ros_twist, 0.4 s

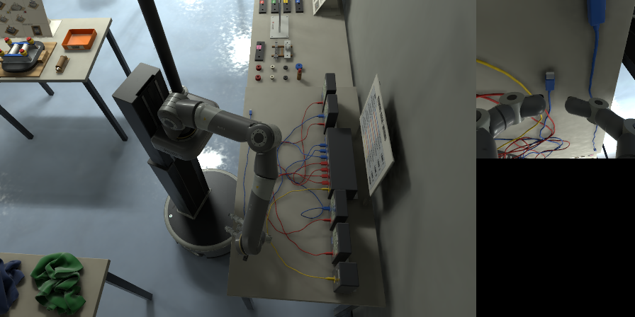R 472 -186 57, -15 43 -89, -99 -9 12, 21, tips 0 -23 158, 30 125 157, 0 21 160, -30 125 157. Base. Camera 731 -588 1507, -30 42 -86, 89 45 -8

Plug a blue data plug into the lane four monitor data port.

twist: {linear: {x: -0.001, y: 0.013, z: -0.001}, angular: {x: 0.00, y: 0.01, z: -0.70}}
gripper: {position: 0.021}
thumb: {thumb_x: 0.000, thumb_y: 0.000, thumb_z: 0.000}
index: {index_x: 0.000, index_y: 0.000, index_z: 0.000}
middle: {middle_x: 0.000, middle_y: 0.000, middle_z: 0.000}
ring: {ring_x: 0.000, ring_y: 0.000, ring_z: 0.000}
cmd_vel: {linear: {x: 0.000, y: 0.000}, angular: {z: 0.000}}
